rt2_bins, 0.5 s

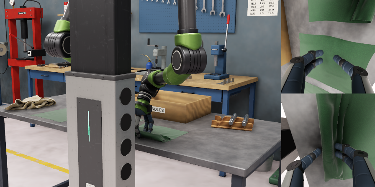R 150 0 18, 2 0 -100, 100 0 2, 34, tips 0 -27 146, 12 25 147, -12 25 146. L 225 222 77, 31 0 -95, -95 0 -31, 25, tips 0 22 145, 12 -20 146, -12 -20 146. Base. Camera -1058 -889 458, 79 59 -17, 60 -80 0

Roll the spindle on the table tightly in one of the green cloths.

0 128 127 144 130 129 128 187 128 129 128 128 128 128 128 128 128 116 111 122 107 141 123 204 128 128 128 128 128 128 128 128 128 128 128 128
